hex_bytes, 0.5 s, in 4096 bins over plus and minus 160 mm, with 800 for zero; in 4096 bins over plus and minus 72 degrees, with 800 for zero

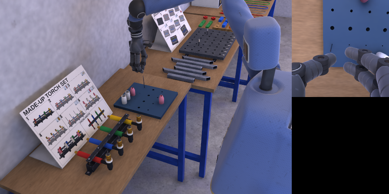R -72 855 1477, 5 100 -7, -46 -4 -89, 14, tips 0 -19 177, 15 18 178, -15 17 178. Base. Camera 998, -3 58 81, 100 5 0

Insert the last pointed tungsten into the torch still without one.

77E710AE680580D80BE8E800800800800800800800800800800800800
